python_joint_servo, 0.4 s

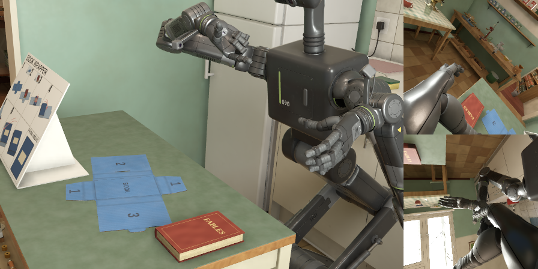R joints 113 42 -72 115 -45 35 19, 408 64 382, 37 90 25, -55 42 -72, 72, tips 15 -12 123, 15 106 124, 6 43 75, -10 40 66, -21 39 60. L joints 15 42 40 143 53 -84 100, 436 353 230, 74 -61 -28, -61 -78 11, 96, tips 15 36 106, 21 -130 107, 4 -130 108, -13 -131 105, -30 -122 87. Torso joints 176. Base. Camera 1144 1033 589, -52 -78 -35, -84 54 5
right.servo_j([1.980, 0.733, -1.263, 2.010, -0.780, 0.616, 0.325])
right.gripper.move(0.072)
right.move_thumb(0.015, -0.012, 0.123)
right.move_index(0.015, 0.106, 0.124)
right.move_middle(0.006, 0.043, 0.075)
right.move_ring(-0.010, 0.040, 0.066)
right.move_little(-0.021, 0.039, 0.060)
left.servo_j([0.266, 0.739, 0.692, 2.500, 0.932, -1.462, 1.740])
left.gripper.move(0.096)
left.move_thumb(0.015, 0.036, 0.106)
left.move_index(0.021, -0.130, 0.107)
left.move_middle(0.004, -0.130, 0.108)
left.move_ring(-0.013, -0.131, 0.105)
left.move_little(-0.030, -0.122, 0.087)
torso.move(0.176)
base.move(0.000, 0.000, 0.000)

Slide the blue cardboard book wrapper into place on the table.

right.servo_j([1.771, 0.659, -1.186, 1.869, -0.212, 0.076, 0.514])
right.gripper.move(0.071)
right.move_index(0.016, 0.106, 0.124)
right.move_ring(-0.010, 0.041, 0.066)
right.move_little(-0.021, 0.039, 0.059)
left.servo_j([0.267, 0.740, 0.693, 2.500, 0.933, -1.463, 1.741])
left.move_thumb(0.014, 0.036, 0.106)
left.move_ring(-0.013, -0.131, 0.104)
left.move_little(-0.030, -0.124, 0.084)
